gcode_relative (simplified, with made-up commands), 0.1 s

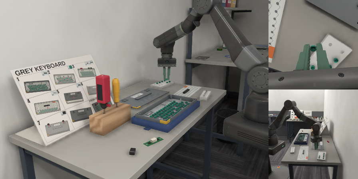R 669 -42 70, 0 0 -100, 70 72 0, 12. Base. Camera -374 1085 448, 74 -61 -28, -64 -77 -2

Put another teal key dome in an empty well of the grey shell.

G91 G1 X-18.1 Y13.9 Z2.1 A0.0 B0.0 C0.0 S9.8
